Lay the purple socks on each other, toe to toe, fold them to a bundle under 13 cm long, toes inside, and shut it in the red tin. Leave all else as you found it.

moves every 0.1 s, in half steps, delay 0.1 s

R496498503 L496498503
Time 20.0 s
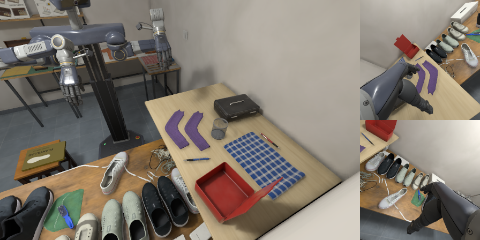C543 R381615418500600500527500404096t515488623i521606624m504606625r487607622l472604602e296576432 L476597471500600500472500596096t515512623i521394624m504394625r487393622l472396602e470595556

Re504512495
Re510530489
R497500501e511542486
Re512530490
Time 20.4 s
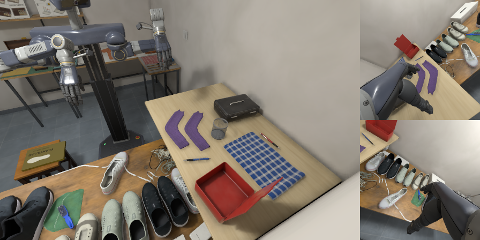C543 R381615418500600500527500404096t515488623i521606624m504606625r487607622l472604602e297579431 L476596472500600500472500596096t515512623i521394624m504394625r487393622l472396602e470595556

hold
hold
hold
hold
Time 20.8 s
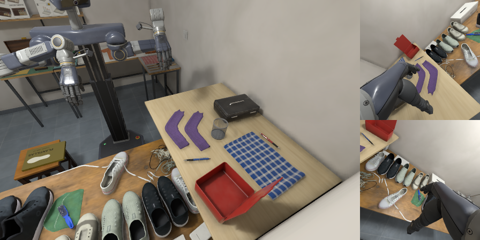C543 R381615418500600500527500404096t515488623i521606624m504606625r487607622l472604602e298583430 L476597471500600500472500596096t515512623i521394624m504394625r487393622l472396602e470595556

B505503507
B514508519
B524515534
B533522547
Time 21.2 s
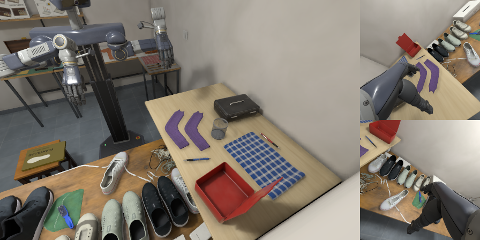C543 R387615417500600500531500405096t515488623i521606624m504606625r487607622l472604602e303583427 L480596474500600500469500595096t515512623i521394624m504394625r487393622l472396602e472595557

B540527558
B545531566
B548533571
B550534572
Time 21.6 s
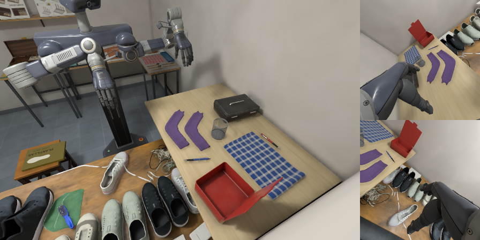C543 R427616413500600500548501412096t515488623i521606624m504606625r487607622l472604602e337583409 L508597485500600500452500588096t515512623i521394624m504394625r487393622l472396602e482595565

B548533571
B545531566
B540527558
B533522548
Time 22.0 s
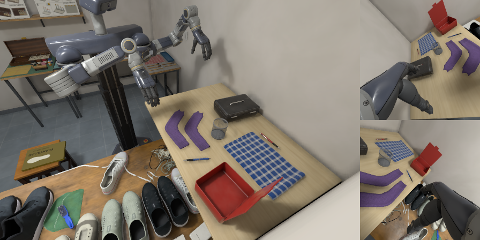C543 R471615418499600500565501424096t515488623i521606624m504606625r487607622l472604602e385583395 L535597506499600500435500576096t515512623i521394624m504394625r487393622l472396602e493595579

B524516536
B514509521
hold
hold
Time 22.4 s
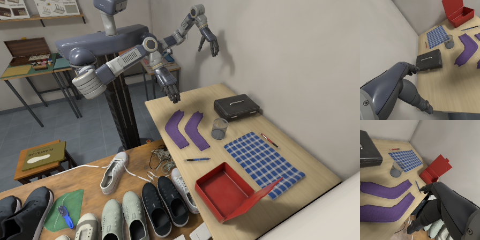C543 R490615424499600500572501431096t515488623i521606624m504606625r487607622l472604602e410583392 L546597517499600500428500569096t515512623i521394624m504394625r487393622l472396602e497595587

hold
hold
hold
hold
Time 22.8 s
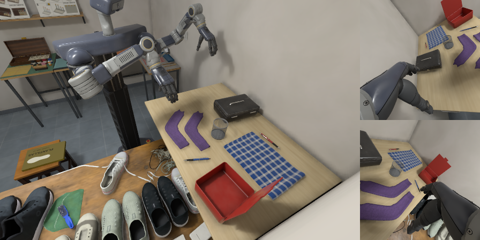C543 R487615423500600500572500430096t515488623i521606624m504606625r487607622l472604602e410583392 L543596517500600500428500570096t515512623i521394624m504394625r487393622l472396602e497595587

L500500500
hold
hold
hold
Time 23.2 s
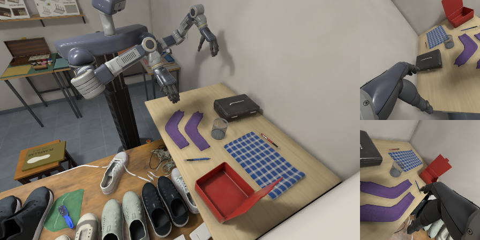C543 R489615423500600500572500430096t515488623i521606624m504606625r487607622l472604602e411583392 L545597517500600500428500570096t515512623i521394624m504394625r487393622l472396602e497595587

R502510492500502500500t500505501i500495501m500494500r500494500l500496502 L485516484500510500500t500495501i500505501m500506500r500506500l500504502
R511524483500504500500t500512501i500488501m500488500r500488500l500491505 L475536468498522499500t500489501i500512501m500512500r500512500l500509505
R518536473500508500500i500487501m500488500r500488500l500492504 L464552451498534499500t500489501i500513501m500512500r500512500l500508504
R521542466500510500500t500513500i500488500m500488500r500488500l500494503 L454562440498542499500t500487500i500512500m500512500r500512500l500506503e516556485
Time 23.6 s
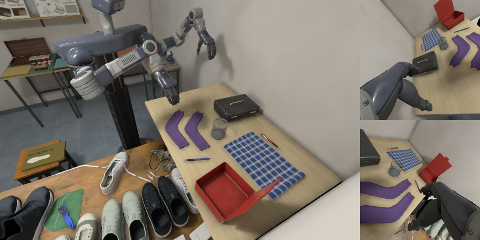C543 R490619421500600500570500429087t515496624i521597626m504598625r488598622l472599605e411584392 L541602512500600499436501577087t515505624i521403626m504402625r488402622l472401605e499599587

R519544465501510498500t500512500i500489500m500488500r500488500l501492503 L447568434496546498500t500488500i500511500m500512500r500512500l501508503e515558483
R517544464501510498500t500513500i500489500m500488500r500488500l501492503 L446570434496546500500t500488500i500511500m500512500r500512500l501508503e518562476
R517544464498510499500t500513500i500489500m500488500r500488500l501490502 L447570434497546501500t500487500i500511500m500512500r500512500l501510502e522558468
R519544465498510499500t500512500i500489500m500488500r500489500l500487500 L449568435498546499500t500497500i500501500m500501500r500505500l500508501e520554468
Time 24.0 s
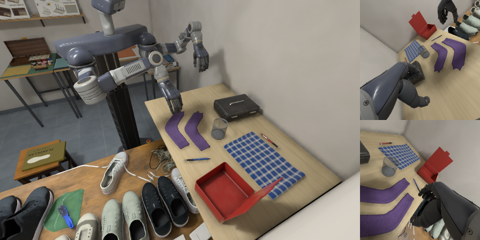C543 R495629413500600501564501423058t515510624i521583626m504584625r488584622l473589609e412589391 L530617498500600497466503594059t515490624i521417626m504416625r488416622l473411609e502611583

R521544466501510498500t500507500i500497500m500498500r500495500l500491500 L451568436496546498500t501486498i500506499m500503499r500505500l500508500e517552464
R519546465500510500500t500499500i500497500m500498500r500498500l499501499 L449570435496546500500t500497500i500504500m500505500r500504500l499502499e515554460
R519544465498508499500t500499500m500499500r500498500l500497500 L447568434496546500500t500497500m500505500l500503499e516552454
R521544466499508497500t501511498i500491499m500494499 L448568437496544498500m500504501l500503500e515546450
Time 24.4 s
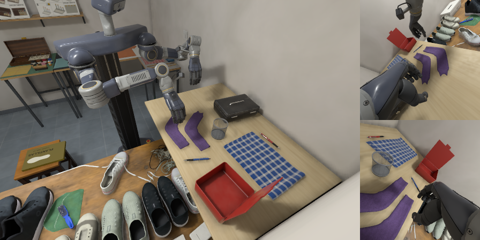C543 R500639405499600500559500419044t515518624i521576626m504577625r488576622l472581609e414594391 L520633483499600495501505600043t516481624i521424625m504422625r488423622l473419609e506623575

R519548465501510498500t500502500i500498500m500497500l500497500 L448570437496544498500t500489498i500506499m500501499e515542450
R519548465500510500500t500508499i500495499m500497499l500498500 L450572438498542499500t500501500i500501500m500501500e514538449
R517560470500508500500t499496501i500502500m500500501 L456578443498532499500t500501500e505542453
R514572476 L464582451498520499500e495544464
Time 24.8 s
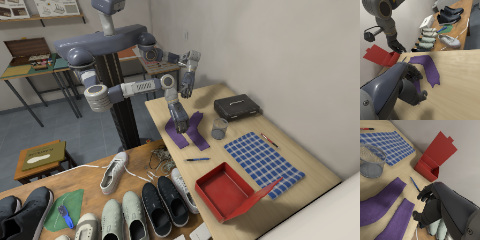C543 R506650398500600500553501415033t515524624i521571625m504573625r488574622l472577609e416599392 L510649469498600494533506594037t515478624i521427625m504424625r488424622l473422609e509632564

R510574480 L469578463498510499500e488542479
R505566485 L475568474i500499500
R503552490i500501500m500500499 L482552482
R501536494 L488536488
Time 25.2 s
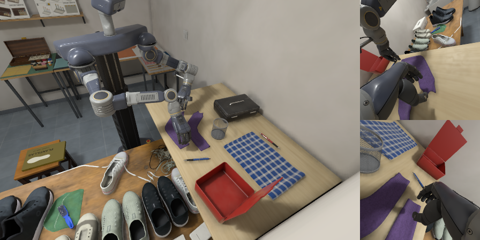C543 R508665393500600500552501415038t515520624i521573625m504573626r488574622l472576609e418607393 L504665462497600494539507592041t515481624i521425626m504425625r488424622l473422609e507641559

R499518497 L492518494
R498504499
L497498501
hold
hold
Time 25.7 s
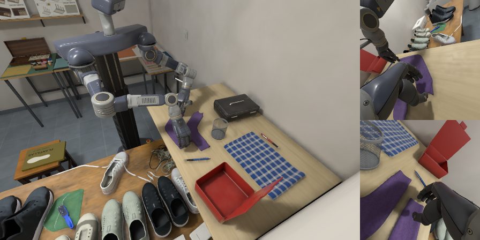C543 R509669393500600500552500415038t515520625i521573625m504573625r488574622l472576609e418610394 L503669460498600494539507592041t515481624i521425626m504425625r488424622l473422609e505644558

hold
R496498500
R496496500 L496496500
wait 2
L497500501
hold
R496500498 L497502501
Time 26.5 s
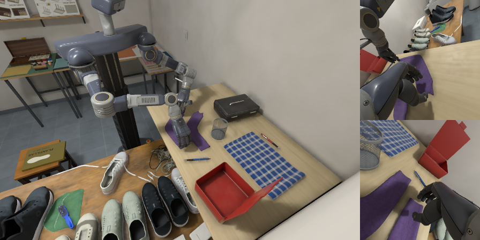C543 R508669393500600500552500415038t515520625i521573625m504573625r488574622l472576609e418609394 L503669460498600494539507592041t515481624i521425626m504425625r488424622l473422609e505644558

R495504496498502499500 L498504499
R495508496 L498506499
R497510496 L496508498
R497510496 L498508499
